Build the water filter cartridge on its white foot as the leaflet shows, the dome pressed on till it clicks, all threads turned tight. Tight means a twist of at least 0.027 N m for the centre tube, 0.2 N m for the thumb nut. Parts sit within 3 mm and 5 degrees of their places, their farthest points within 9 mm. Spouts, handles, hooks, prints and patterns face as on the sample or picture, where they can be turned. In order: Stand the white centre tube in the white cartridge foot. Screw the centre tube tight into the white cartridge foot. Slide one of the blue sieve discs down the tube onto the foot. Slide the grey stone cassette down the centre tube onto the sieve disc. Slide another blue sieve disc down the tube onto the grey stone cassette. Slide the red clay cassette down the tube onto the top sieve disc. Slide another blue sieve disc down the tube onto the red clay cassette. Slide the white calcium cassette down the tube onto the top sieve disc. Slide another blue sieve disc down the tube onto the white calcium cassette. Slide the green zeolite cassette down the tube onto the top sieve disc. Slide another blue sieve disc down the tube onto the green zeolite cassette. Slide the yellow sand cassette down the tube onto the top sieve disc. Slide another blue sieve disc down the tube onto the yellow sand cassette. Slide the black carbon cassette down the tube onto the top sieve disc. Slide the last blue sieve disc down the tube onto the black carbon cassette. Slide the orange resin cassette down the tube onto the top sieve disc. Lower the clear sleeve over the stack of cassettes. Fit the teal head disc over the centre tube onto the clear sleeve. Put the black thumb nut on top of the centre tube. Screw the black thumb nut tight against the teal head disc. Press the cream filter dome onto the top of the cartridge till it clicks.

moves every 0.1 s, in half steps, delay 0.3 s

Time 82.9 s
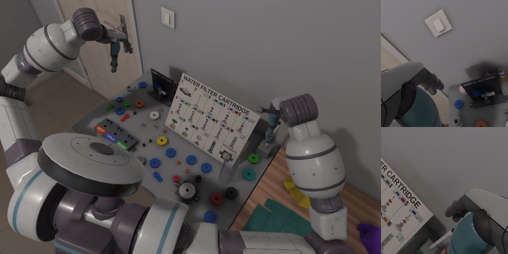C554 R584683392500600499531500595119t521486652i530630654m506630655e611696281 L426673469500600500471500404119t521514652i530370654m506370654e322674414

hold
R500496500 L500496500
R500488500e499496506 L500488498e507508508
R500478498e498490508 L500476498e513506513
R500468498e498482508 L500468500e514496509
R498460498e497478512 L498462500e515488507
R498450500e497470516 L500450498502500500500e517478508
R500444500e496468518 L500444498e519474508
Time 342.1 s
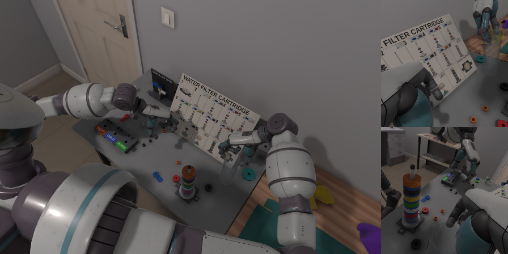C554 R551717370486595472411501546037t522518644i523597645m509554588e571672267 L477722404515594470412500453038t523482643i523402644m509445593e333700411

R450402485500496502500m500500496
R447402482500496502500
R445402480500494502500
R441404479500494500500m500501498e508470510
R440408477500492500500
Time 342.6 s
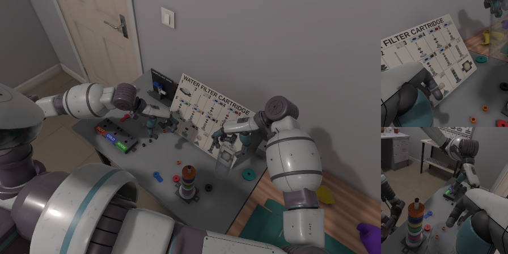C554 R540692367487595471410501543037t522518644i523597645m509554582e574663266 L477722404515594470412500453038t523482643i523402644m509445593e333700411

R438410474500492502500
R438416474500492502500
R438428474500492502500
R440438475497492503500
R446452476497494503500
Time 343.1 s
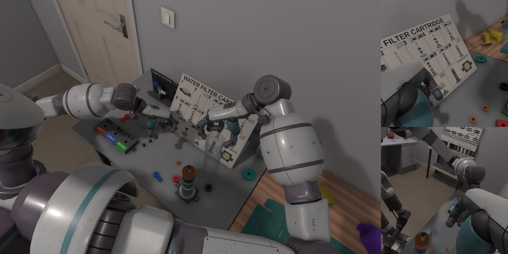C554 R525667361490595471407502537037t522518644i523597645m509555579e575657269 L477722404515594470412500453038t523482643i523402644m509445593e333700412

R451462479500496502500
R459476483500496502500
R466486486
R479498491
R491506496
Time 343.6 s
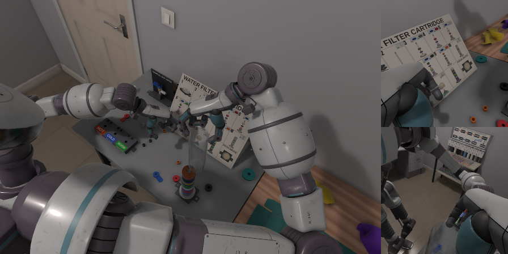C554 R510653355491595471405501532037t522518644i523597645m509555579e576657275 L477722404515594470412500453038t523482643i523402644m509445593e333700412

R496506499
hold
hold
hold
R500506500
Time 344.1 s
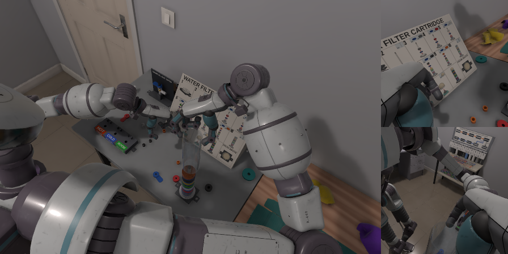C554 R506654353491595470405501531037t522518644i523597645m509555579e576657276 L477722404515594470412500453038t523482643i523402644m509445593e333700412

R500514500500498502500
R498520500
R498522502
R498524502502500500500
R498524502
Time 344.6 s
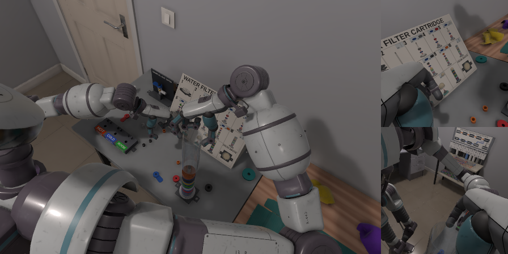C554 R506656353490595470405500530037t522518644i523597645m509555579e576658276 L477722404515594470412500453038t523482643i523402644m509445593e333700412

R500524500
R500524500
R500520500
R500516502
R500514500
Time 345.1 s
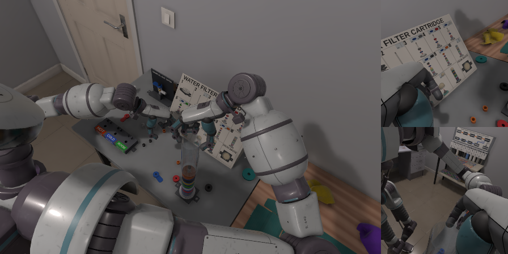C554 R506662354490595471405499530037t522518644i523597645m509555579e576659272 L477722404515594470412500453038t523482643i523402644m509445593e333700412

R500512500
R500512500
R500510500
R500506500
hold
